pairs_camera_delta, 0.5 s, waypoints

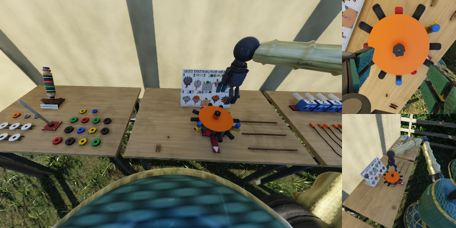R 293 -97 617, 0 67 74, 19 73 -66, 90. Base. Head -4 48. Camera 1496, 0 -67 -74

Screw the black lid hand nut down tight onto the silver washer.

done
